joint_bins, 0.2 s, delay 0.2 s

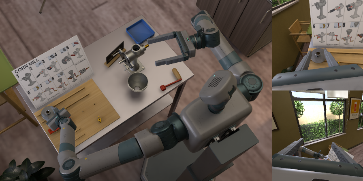R joints 84 6 -31 140 -118 81 66, 374 130 681, 28 96 -9, 92 -29 -27, 128. L joints 42 82 -77 99 7 -31 -88, 607 649 77, 75 23 -62, 30 -95 1, 56. Torso joints 839. Camera -206 607 1920, 34 -23 -91, -50 -86 4

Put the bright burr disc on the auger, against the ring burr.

128 128 128 128 128 128 128 255 126 122 129 118 124 132 130 111 128
